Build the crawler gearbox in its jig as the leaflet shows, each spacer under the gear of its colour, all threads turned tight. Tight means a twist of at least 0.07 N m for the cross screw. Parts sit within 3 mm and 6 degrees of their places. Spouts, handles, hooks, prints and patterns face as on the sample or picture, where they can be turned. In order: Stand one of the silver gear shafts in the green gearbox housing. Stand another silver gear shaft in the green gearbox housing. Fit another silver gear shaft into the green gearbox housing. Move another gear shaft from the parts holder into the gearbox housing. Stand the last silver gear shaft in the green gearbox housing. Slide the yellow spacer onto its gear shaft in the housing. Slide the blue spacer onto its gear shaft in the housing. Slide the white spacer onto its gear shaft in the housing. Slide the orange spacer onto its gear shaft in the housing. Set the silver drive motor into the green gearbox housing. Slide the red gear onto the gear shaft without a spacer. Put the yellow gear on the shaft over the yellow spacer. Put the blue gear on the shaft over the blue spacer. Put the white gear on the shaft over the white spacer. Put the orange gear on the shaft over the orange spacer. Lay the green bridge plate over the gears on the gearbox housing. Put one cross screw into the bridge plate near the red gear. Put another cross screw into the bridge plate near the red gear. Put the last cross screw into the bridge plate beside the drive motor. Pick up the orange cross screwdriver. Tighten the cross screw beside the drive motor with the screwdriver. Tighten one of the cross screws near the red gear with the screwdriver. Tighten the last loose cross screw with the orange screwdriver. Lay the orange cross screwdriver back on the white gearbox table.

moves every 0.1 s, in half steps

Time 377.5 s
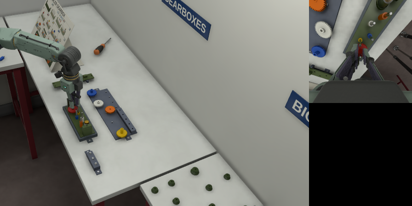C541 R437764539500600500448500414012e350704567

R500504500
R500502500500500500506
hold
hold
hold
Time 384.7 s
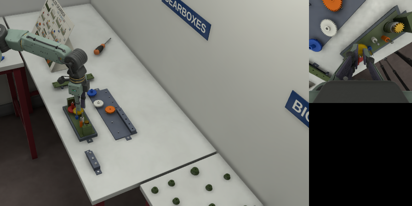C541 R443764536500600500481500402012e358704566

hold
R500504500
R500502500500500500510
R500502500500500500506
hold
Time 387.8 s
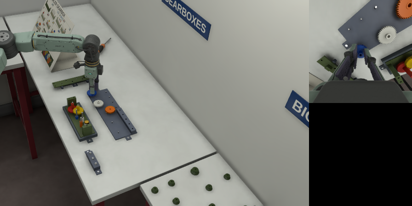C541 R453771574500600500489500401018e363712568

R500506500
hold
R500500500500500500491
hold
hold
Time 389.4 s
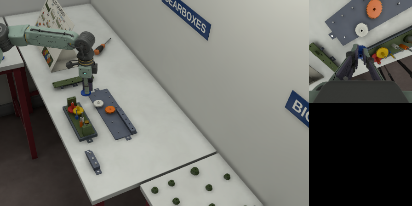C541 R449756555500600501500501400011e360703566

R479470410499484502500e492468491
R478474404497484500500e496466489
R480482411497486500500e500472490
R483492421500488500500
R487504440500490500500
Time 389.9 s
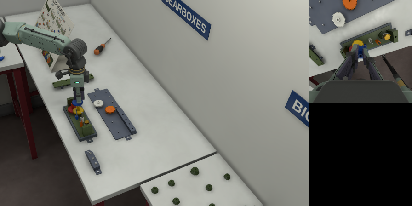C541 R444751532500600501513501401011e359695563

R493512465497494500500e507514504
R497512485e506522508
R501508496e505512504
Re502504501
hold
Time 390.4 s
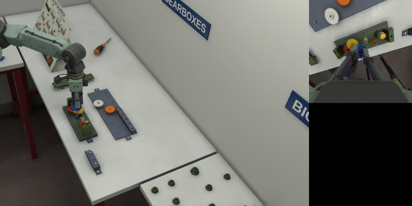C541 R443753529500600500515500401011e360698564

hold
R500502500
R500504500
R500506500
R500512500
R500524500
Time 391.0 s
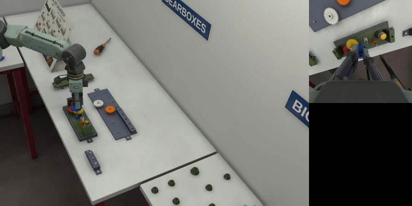C541 R443755529500600500515500401011e360699564

R500536500
R500540500
R502534501
R500526500
R500518500
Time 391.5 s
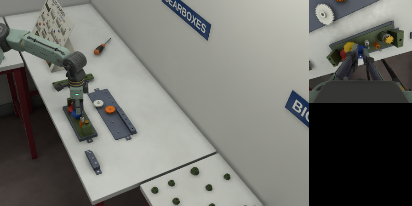C541 R443763529500600500515500401011e361703566

R500510500
hold
hold
R500504500
R500502500500500500506
hold
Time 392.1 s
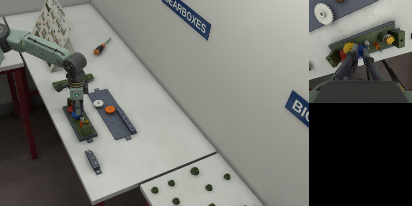C541 R443764529500600500515500401013e361704566

hold
hold
R500496500
R500486500e498486496
R500472500
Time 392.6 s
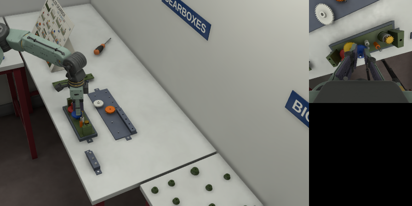C541 R443762529500600500515500401018e361703566

R500446500
R502430504
R520446527500506500500e509480492
R539478550500514500500e521498497
R552512566500518500500e533518501
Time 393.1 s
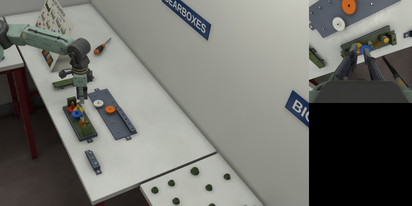C541 R449751536500600500509500400018e362698564

R553532570500520500500e536530504
R553544570500520500500e536534504
R550548568501520498500
R544548557501516498500
R535546545503512500500
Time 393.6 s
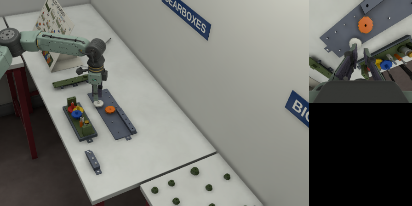C541 R461762553499600499492499400018e371707565

R523538529503508500500
R510526513
R503512505501502498500
hold
hold
hold
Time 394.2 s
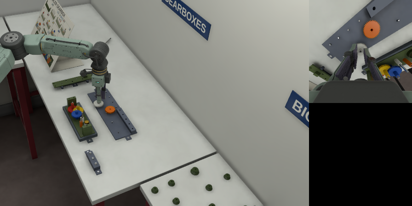C541 R464767556500600500489500401018e374711565

R500510500
R500518500
R500520500
R500516500e496504502
R500510500e497498500
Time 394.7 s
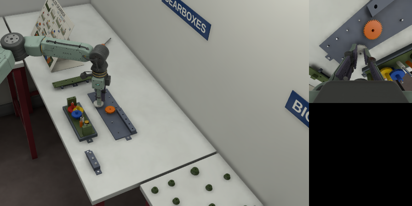C541 R463771556500600500489500401018e374713565

hold
hold
R500498500500500500491
hold
R500500500
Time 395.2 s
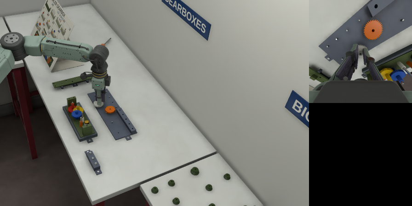C541 R463771556500600500489500401013e374712565

hold
hold
hold
R500498500
R500488500
R498474496
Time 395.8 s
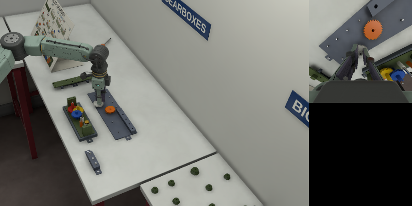C541 R463770556500600500489500401012e374712565

R489458475
R481446453
R473446436e485466496
R468450426e484462494
R466456419e487468494
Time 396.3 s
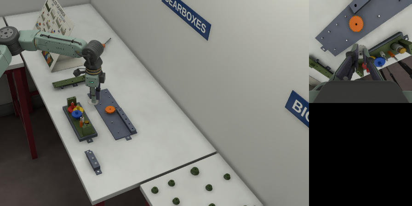C541 R458757543500600501489501401012e370704564

R466464419e489474494
R469476425e494480495
R474488437e498486496
R482502459
R491510477
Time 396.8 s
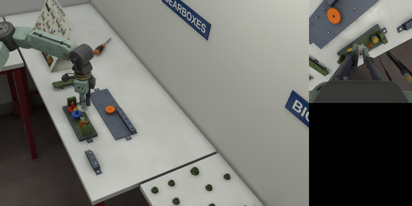C541 R450752526500600501489501401012e369699563

hold
R500504497
hold
R500500500
hold
R500502500
R500504500
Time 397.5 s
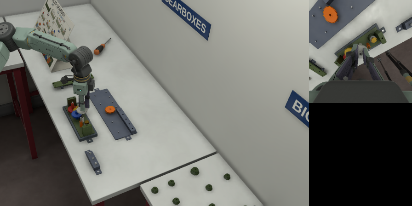C541 R450753524500600500489500401012e369700563

R502508501
R502510501
R500520500
R497530500
R497532500
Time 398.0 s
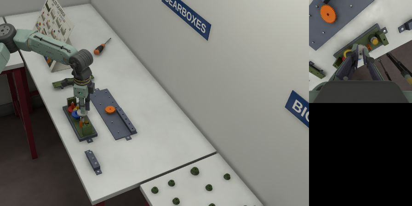C541 R450758525500600500489500401012e369702564

R499526502
R500520500e499504502
R500516500
R500510500
hold
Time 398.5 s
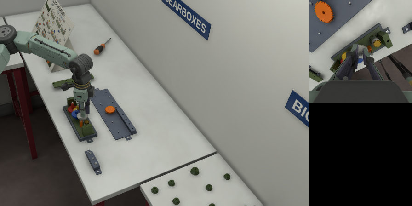C541 R450762525500600500489500401012e369704565

hold
R500504500
R500502500500500500510
R500502500500500500506
hold
hold
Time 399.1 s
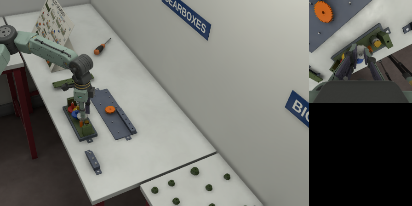C541 R450762525500600500489500401018e369704565

R500496500
R500484500
R500470500
R505450504500496500500
R512440510500490500535e503470490
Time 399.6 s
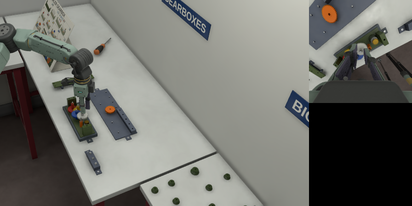C541 R451754525500600500491500400018e369702564

R528462523500480500500e512476489
R543496536500470500500e523492491
R551518542500466500500e529502493
R551524542500464500500
R551528542501464498500
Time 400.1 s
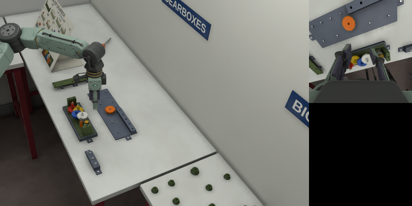C541 R462754535499600500520500402053e375700561

R551532542501464498500
R552536543501464498500
R551538542501464498500e536516491
R546540538500466500500e533518491
R540540533501470498500e532520493
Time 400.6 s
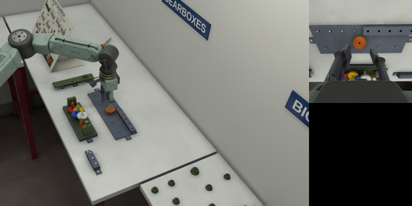C541 R475764546499600499550500413053e385705559

R528536523501480498500e519514495
R515526513501490498500e510510498
R506512505
hold
hold
hold
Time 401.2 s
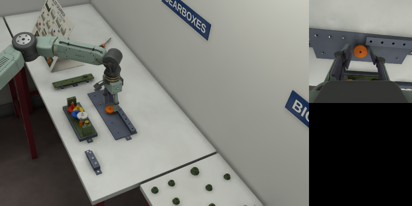C541 R478769548500600500555500417053e388707559

R497502497
R495506496
R497512497
R500516500
R500516500
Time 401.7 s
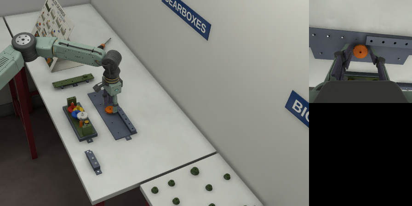C541 R478771548500600500555500417053e388708559

R500512500
hold
R500502500
R500500500500500500486
hold
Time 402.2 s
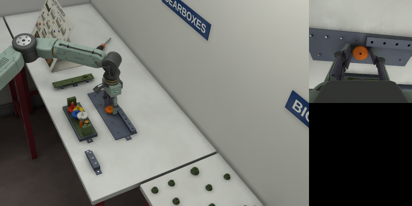C541 R478773548500600500555500417052e388709559

hold
hold
hold
hold
R500498500500500500496
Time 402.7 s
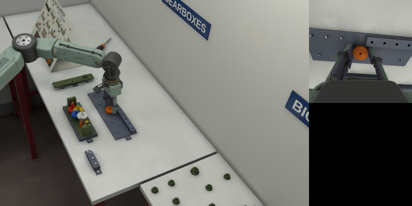C541 R478772548500600500555500417042e388709559

R500484500
R498464499500498500500
R495440496500494500500e495468493
R491426490500490500500e491458492
R475438477500478500500e480460496
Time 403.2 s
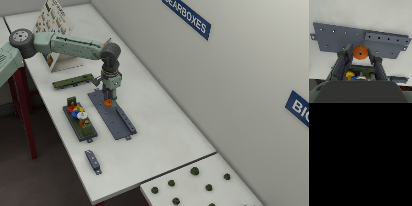C541 R476759546501600500560500420042e387703558

R464462465500468500500e470468501
R458482460499462502500e468474504
R459486458499462502500e472490508
R458488457499460502500e473502511
R458490460499460502500e474502510
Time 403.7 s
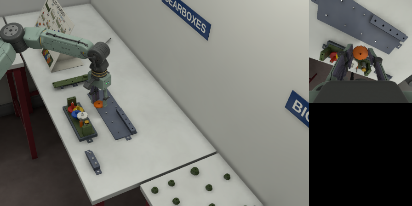C541 R465754535500600500584500446042e379698560

R458492460499462502500e475498508
R458492457500462500500e478508511
R458494457500460500500e478504508
R458498460499460502500
R458500460499460502500
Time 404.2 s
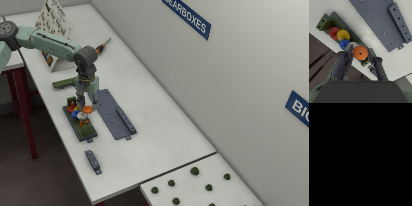C541 R454753524500600501598500479042e372698562

R459502461499462502500e481498505
R470508470500472500500e491514508
R481512482499482502500e494522511
R492510491e501516506
hold
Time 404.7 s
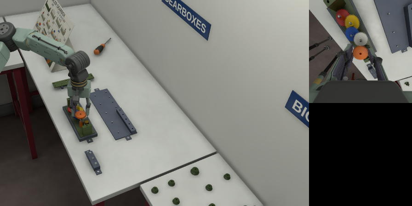C541 R448755519500600500600500498042e370700563

R500500500500500500500
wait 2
R500502500
R500504500
R500508500
R500512500
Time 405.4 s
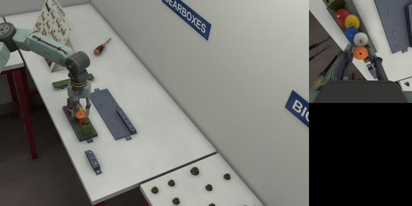C541 R448755519500600500600500498042e370700563

R499522502
R499530502
R499528502
R500522500
R500512500
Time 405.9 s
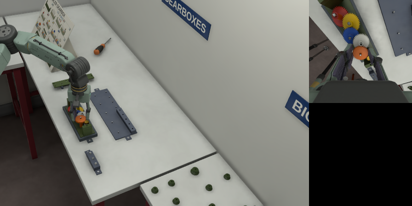C541 R448761519500600500600500498043e370704564

hold
hold
R502504501
R502502501500500500510
R500502500500500500506
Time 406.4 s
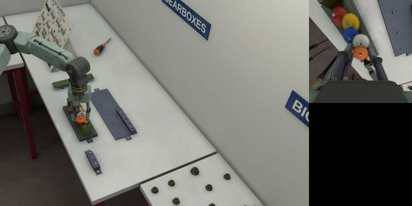C541 R448762519500600500600500498045e370704564

hold
hold
R500498500
R500490500
R500478500
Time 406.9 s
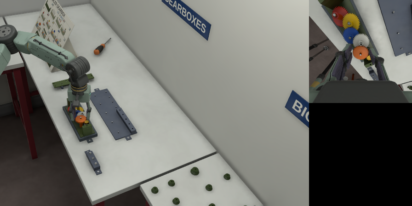C541 R448760519500600500600500498049e370703564

R500464500
R500456500e495474493
R500464500
R500476500
R500490500500500500500
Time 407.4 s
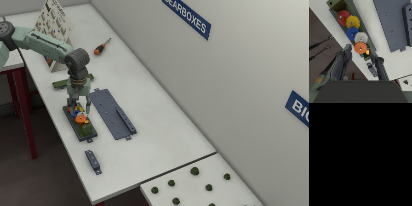C541 R448752519500600500600500498049e369699563

hold
hold
R500498500
R500490500e500490500
R502478501e500476500
R500470500e500468500
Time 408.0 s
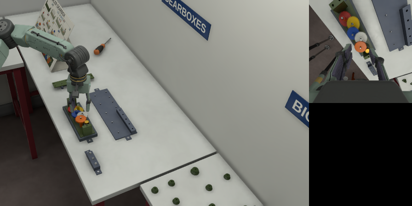C541 R448748519500600500600500498049e369696563

R500474500e500474500
R500488500
hold
hold
hold
hold
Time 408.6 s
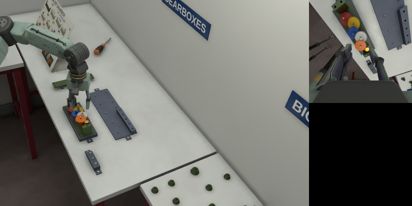C541 R448746519500600500600500498049e369693563

B503502500
B510508500
B521516500
B532525501
B540531501
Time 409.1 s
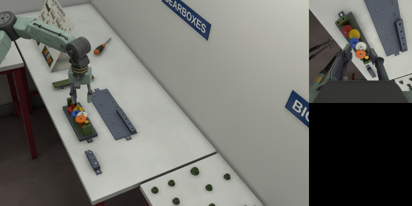C541 R448746532500600500600500498049e369693573

B545535501
B549538500
B550539500
B550539501
B545535501
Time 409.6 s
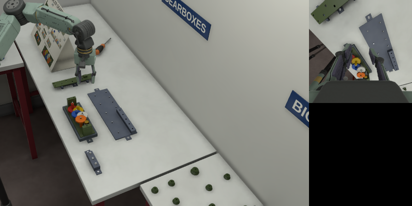C541 R448746565500600500600500498049e369693605

B541531501
B532524500
B522517500
B512510500
hold
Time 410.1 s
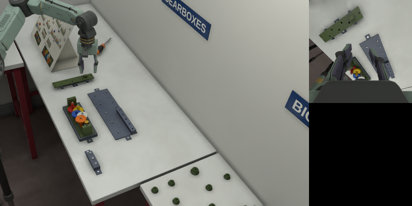C541 R448746582500600500600500498049e369693625

hold
hold
hold
hold
R499486502500502500503
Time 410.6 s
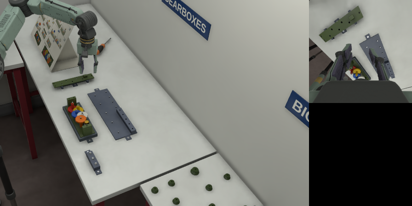C541 R448746581500600500600500498049e369693625

R495476503500508500500
R485484508500520500500
R476504516500530500500
R472516521500536500500
R470520520500538500500
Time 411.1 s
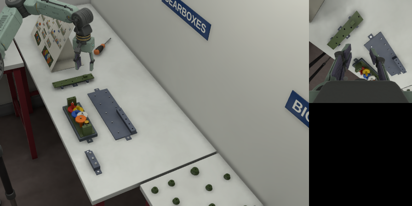C541 R443745585500600500597500475052e364696627

R472522518500538500500
R470526520500538500500e471526510
R470528520500538500500e467524509
R470528520502538501500
R472530518502538501500
